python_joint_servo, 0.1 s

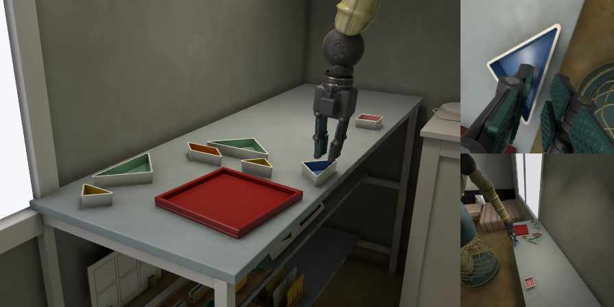R joints 146 6 -4 129 -11 -13 96, 582 -282 73, 7 -1 -100, -100 4 -7, 20. Torso joints 613. Base. Camera 266 721 436, 47 -82 -34, -87 -50 0
arm.servo_j([2.556, 0.106, -0.076, 2.248, -0.188, -0.232, 1.673])
arm.gripper.move(0.020)
torso.move(0.613)
base.move(0.000, 0.000, 0.000)

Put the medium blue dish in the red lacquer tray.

arm.servo_j([2.540, 0.100, -0.077, 2.247, -0.186, -0.215, 1.672])
